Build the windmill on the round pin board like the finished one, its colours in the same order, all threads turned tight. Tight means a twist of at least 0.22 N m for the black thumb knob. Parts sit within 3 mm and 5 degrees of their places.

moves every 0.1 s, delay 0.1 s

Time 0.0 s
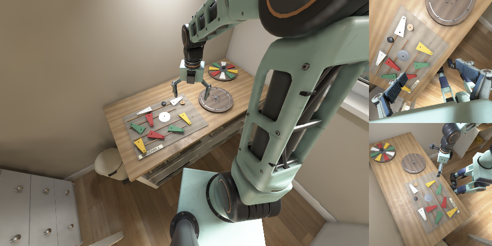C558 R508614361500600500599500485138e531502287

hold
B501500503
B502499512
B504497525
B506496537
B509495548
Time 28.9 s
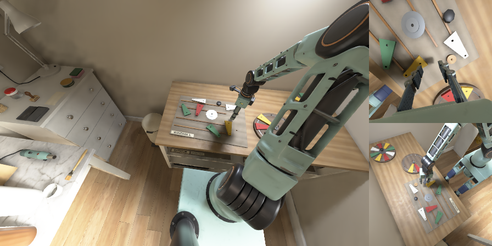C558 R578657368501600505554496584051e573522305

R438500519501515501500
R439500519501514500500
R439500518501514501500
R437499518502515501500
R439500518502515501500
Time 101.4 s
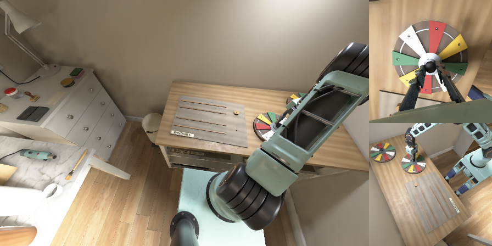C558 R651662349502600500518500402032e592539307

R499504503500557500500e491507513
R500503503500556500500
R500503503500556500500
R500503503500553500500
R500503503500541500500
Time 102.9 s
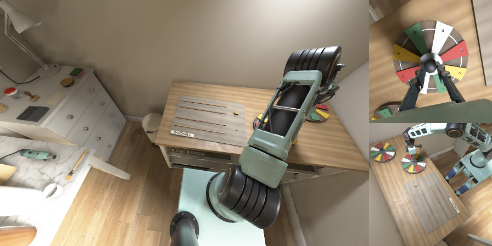C558 R651662349499600498407500537032e582547321

hold
R500503503500501500500
hold
hold
R500501501500500500500
hold
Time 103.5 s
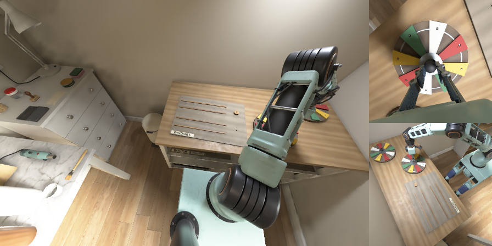C558 R651662349499600498411500546032e581548322

hold
hold
R500500500
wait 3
R500500500500500500513
hold
hold
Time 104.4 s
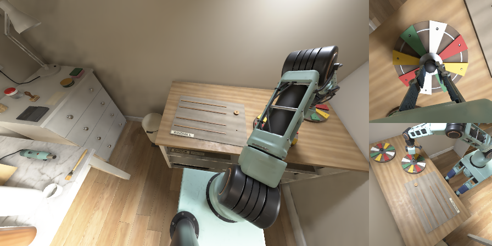C558 R651662349499600498411500546035e581547321

hold
hold
R500501501501492500500
R500503502501480501500
R501502502500468501500
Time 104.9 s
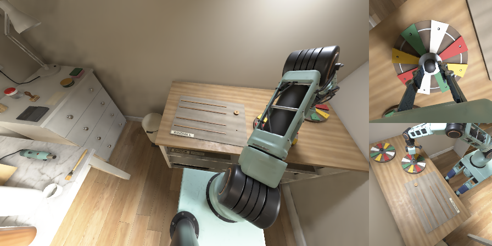C558 R651662349499600498408500538045e581547321

R500501501500457501500
R500500501501449501500
R500500499501445501500
R500500500501444501500
R499500500501444501500
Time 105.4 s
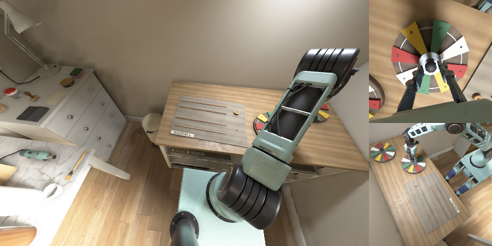C558 R651663349499600498412498452045e586545317

R500500500501443501500
R500500500501442501500
R500500500501443501500
R500500499500444501500
R500500499500444501500
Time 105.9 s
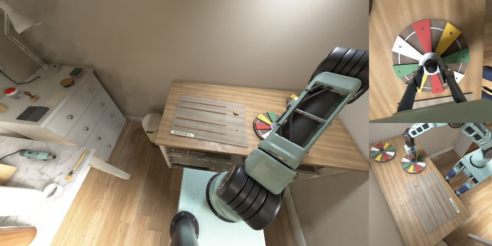C558 R651663350499600498500498400045e591542310

R500500500501444501500
R500500500501443501500
R501500500501443501500
R500500500500443501500
R500500500500443500500
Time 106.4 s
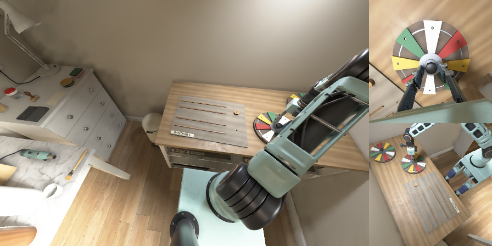C558 R651663349500600498588500452045e597541303

R499500500501443500500
R500500500501444501500
R500500500500443501500
R500501500500443501500
R499500500500443500500
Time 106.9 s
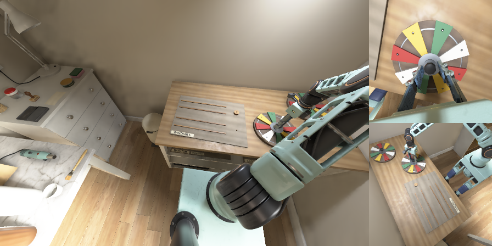C558 R651662350500600499585500553045e602542296

R500500499500443500500
R500500500500445501500
R500501500500447501500
R500500500501454500500e511506486
R500500500501464500500
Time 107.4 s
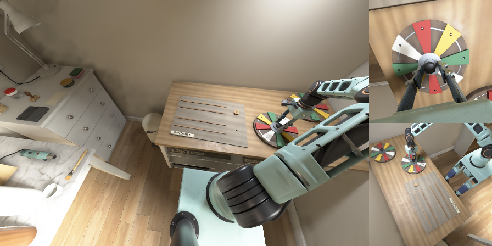C558 R651662350500600500498500600045e608544289

R500500500500477500500
hold
R500500500500498500500
hold
R500500500500500500460
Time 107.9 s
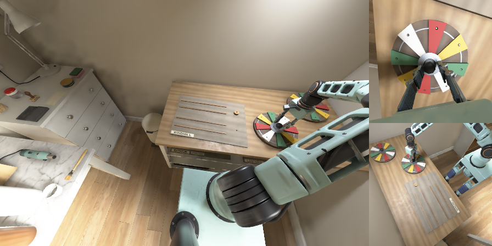C558 R651662350501600501470500595045e610545286

R500500500500500500460
R500500500500500500460
R499500502501500500467
hold
R500500502500508500500
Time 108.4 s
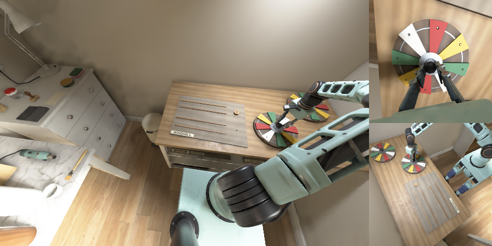C558 R651662349501600500470500595032e610545286

R500500502500520500500
R500500502501533500500
R501500502501545500500
R502500502501552500500
R502500502501555499500
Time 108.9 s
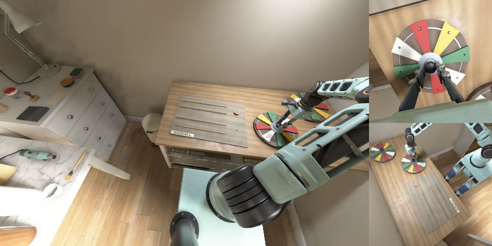C558 R651662349500600500524500597032e608544289

R502500501500558499500
R503500501500558499500
R503499500500558499500
R503499499500558499500
R503499499500558498500
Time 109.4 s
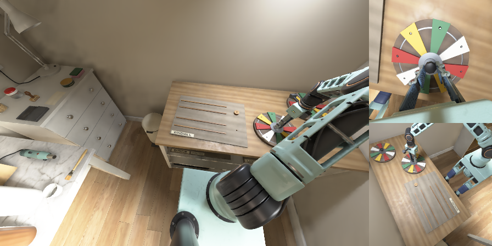C558 R651663349499600500597501526032e603541296

R503499498500557499500
R502499498499559499500
R502499498499559499500
R501499497499558499500
R500499497499558499500
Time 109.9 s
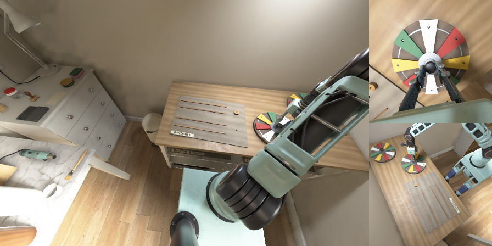C558 R651663348499600500570501428032e597540303

R500499497499558499500
R499499497499558500500
R499499498499558500500
R498499498499558500500
R498499499499558500500
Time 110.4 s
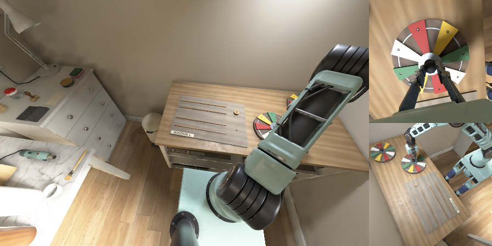C558 R651663348500600501470500405032e590541310

R497499500499558501500
R497499500499557501500
R497499501499558501500
R497499502500557501500
R497499503500553501500
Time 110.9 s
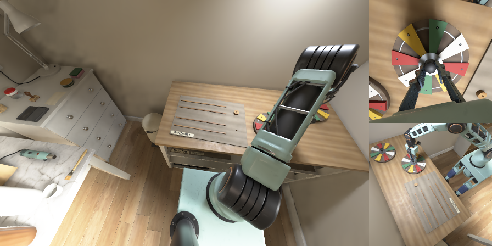C558 R651663348500600501402500480032e584543317

R498499503500547501500
R498499503500538501500
R498499503500525501500
hold
hold
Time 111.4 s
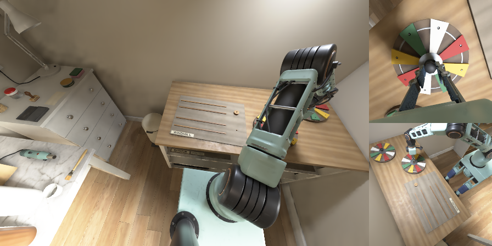C558 R651663349501600500411500545032e580547322

hold
R500500500500500500500
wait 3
R500500500500500500513
hold
hold
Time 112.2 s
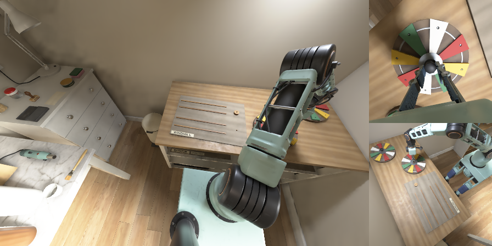C558 R651663349501600500411500546036e580547322

R500500500
R500500500500499500500
R499499501500489501500
R499499502500477501500
R500499502500464500500
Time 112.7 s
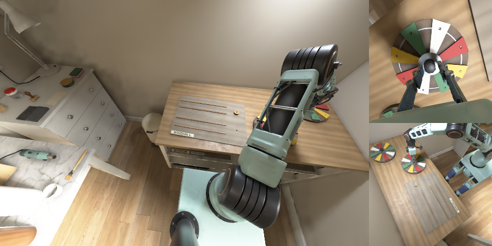C558 R651663349500600500406500535045e580547322

R500499501500454500500
R500499500500447500500
R500499500500445500500
R500500499500444500500
R501499499500443500500
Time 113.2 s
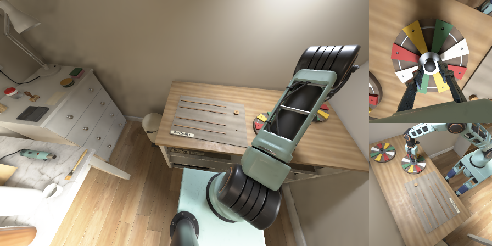C558 R651662349500600499415500447045e584544317

R500499500500442500500
R500500500500443500500
R500500500499443500500
R500499499499443500500
R500499500500443501500
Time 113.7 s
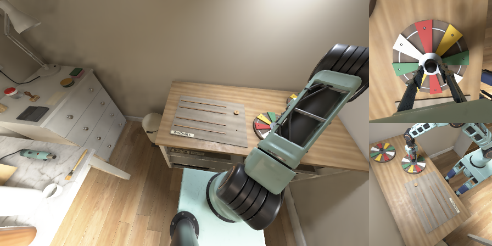C558 R651662349501600499506499400045e590541310

R500500500500443501500
R501500500500443500500
R500500500500443500500
R500500499500444500500
R500500499500443500500
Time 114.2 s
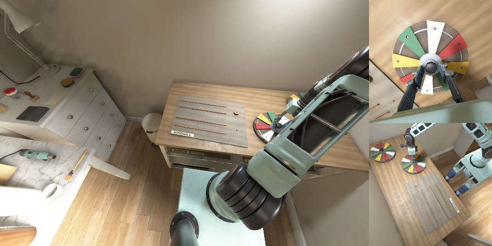C558 R651662349501600500591499458045e596539303

R500499500499443501500
R500499500499444501500
R500500500500443500500
R500501500500443500500
R500500500500443501500
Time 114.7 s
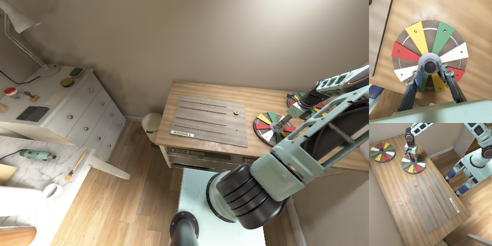C558 R651661349501600500580499559045e602540296

R500500500500444501500
R500500499500446500500
R500500500500449500500
R500500500500456501500
R500500500500467501500
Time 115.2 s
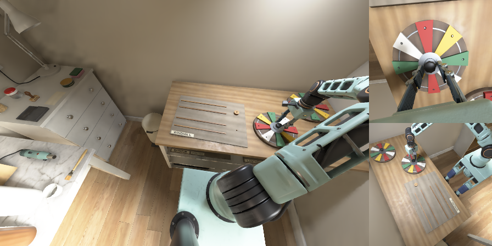C558 R651661349500600501493499600045e608543289

R500500500500481500500
R500500500
R500500500500499500500
hold
hold
R500500500500500500460
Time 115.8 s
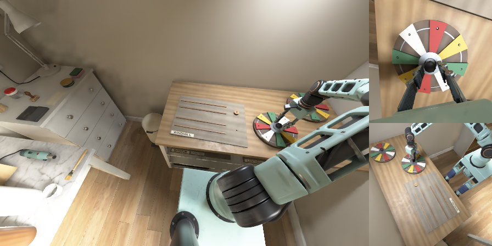C558 R651661349500600501469499595045e609544287

R500500500500500500460
R500500500500500500460
R500500500500501500464
hold
hold
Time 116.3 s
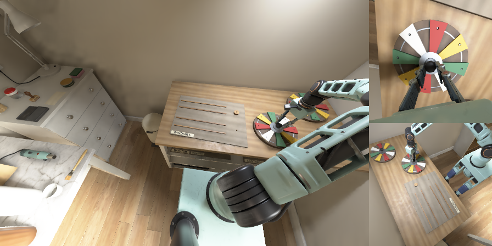C558 R651661349500600500470500595032e609544287

R500500501501501500500
R500500501501511500500
R500500501500524500500
R501500501500537500500
R501500501501546500500
R502500501501553499500e492495509
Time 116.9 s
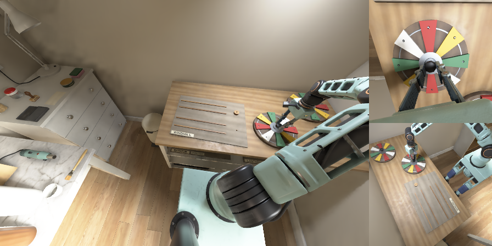C558 R651661349500600500502500600032e608543289

R502500501500557499500
R503500500500558499500
R503500500500557499500
R504500500500557499500
R504500499500557499500
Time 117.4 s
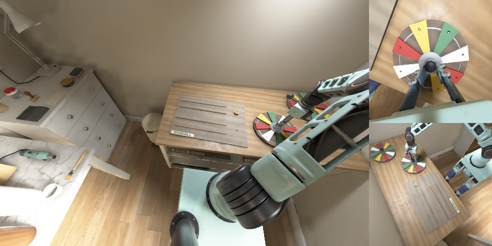C558 R651661349500600500587500550032e603540295

R504500499500557499500
R504500498499558499500
R504499498499558499500
R504499497499558499500
R503499497499558499500
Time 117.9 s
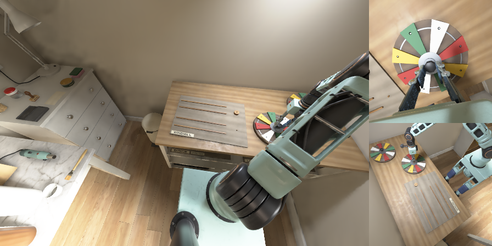C558 R651661349500600500586500448032e597539302

R501499497499558499500
R501499497499558499500
R500499497499558500500
R499499497499558500500
R499499497499558500500
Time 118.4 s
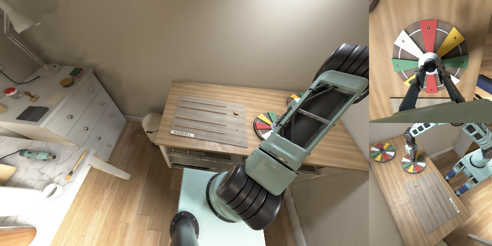C558 R651662348500600500495500400032e590540309

R498499498499558501500
R498499499499558501500
R498499499499558501500
R497499500499557501500
R497499500499555501500
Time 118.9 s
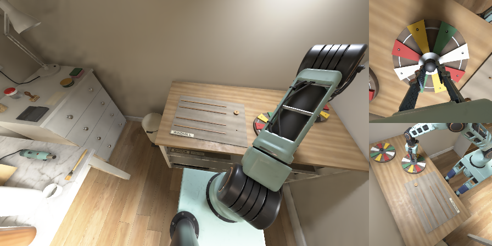C558 R651662348500600501410500456032e584543316

R497499501499552501500
R498499501499545501500
R498499502500534501500
R498499502500520501500
hold
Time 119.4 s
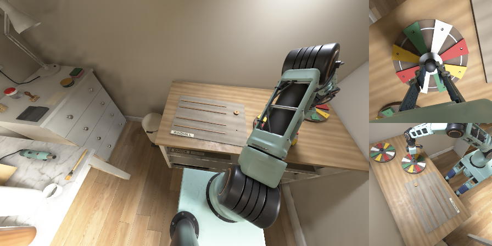C558 R651662348500600500409500540032e580546321

hold
R500500500500500500500
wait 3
R500500500500500500513
hold
hold
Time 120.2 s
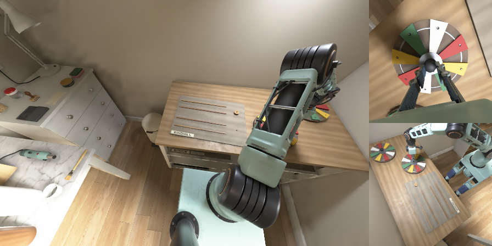C558 R651662348500600500411500546033e579546322

hold
R500500500
R499500501500491501500
R498499501500479501500
R498499501500466500500
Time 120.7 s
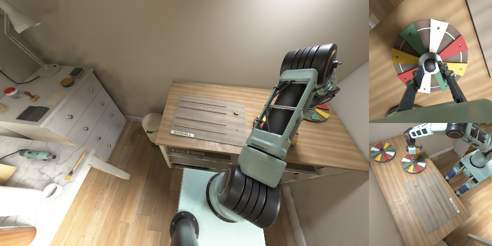C558 R651662349500600500409500542045e580546322

R499499500500455500500
R500500500500448500500
R501500500500445500500
R500500500500444500500
R501499500500443500500
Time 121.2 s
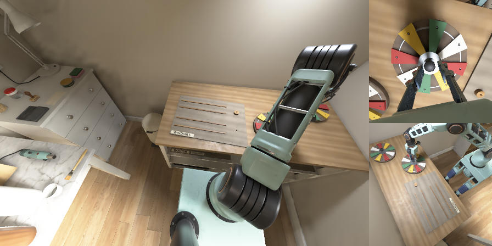C558 R650662349499600499408499460045e584543317

R500500500500443500500
R500500499500443500500
R500500499500444500500
R501500500500443500500
R500501500500443500500
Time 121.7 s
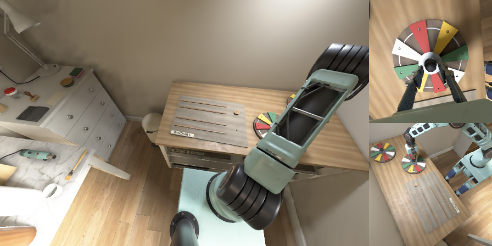C558 R651661349500600499490499400045e589540311

R500500500500443500500
R500500500500442500500
R500500499500443500500
R500500499500443501500
R500500500500443501500
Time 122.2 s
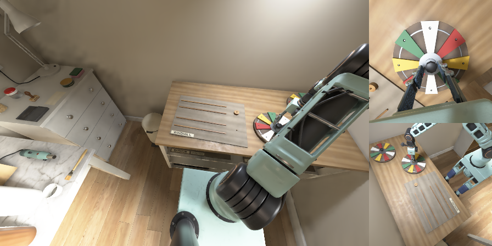C558 R651662349501600500583499444045e595539303

R500500500500444500500
R500500500500443500500
R500500500500443500500
R500501500500444500500
R500501499500444500500
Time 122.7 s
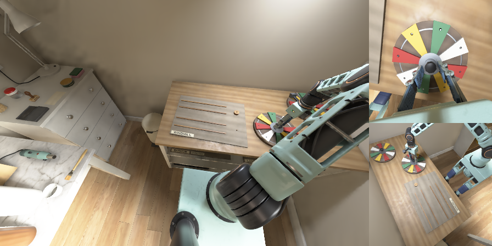C558 R651661349501600501589499546045e602540296

R500500499500443500500
R500500500500445501500
R500500500500447501500
R501501500500455500500
R500501500500465500500
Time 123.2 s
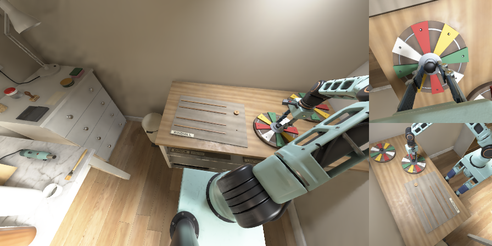C558 R651661349500600501505499600045e608543288

R500500501500478500500
R500500500500491500500
hold
hold
R500500500500501500460
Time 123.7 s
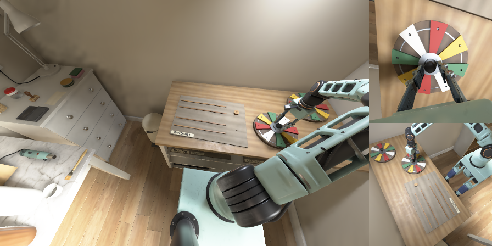C558 R651662349500600501470499595045e610544287

R500500500500500500460
R500500500500500500460
R500500500500500500461
hold
hold
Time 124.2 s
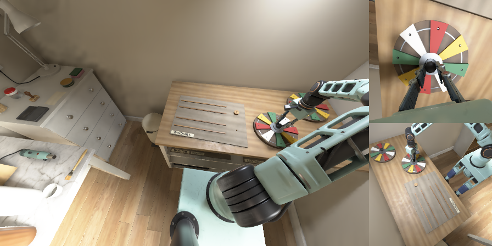C558 R651662349500600500470499595032e609544287

hold
R500500501500509500500
R500500501500521500500
R501500501500535500500
R501500502500545500500
R502500502500552499500
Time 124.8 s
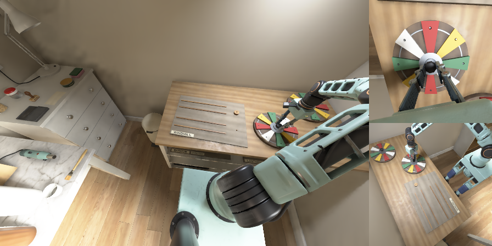C558 R651662349499600500499499600032e608543289

R503500502500556499500
R503499501500557499500
R504499501500557499500e490496511
R504499501500557499500e490497511
R505499500500558499500
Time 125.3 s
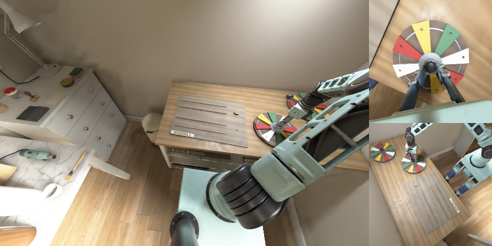C558 R651662349500600501584500554032e603541295

R505499500499558499500
R505499499499558499500
R503499498499557499500
R503499498500557499500
R503499497499558499500
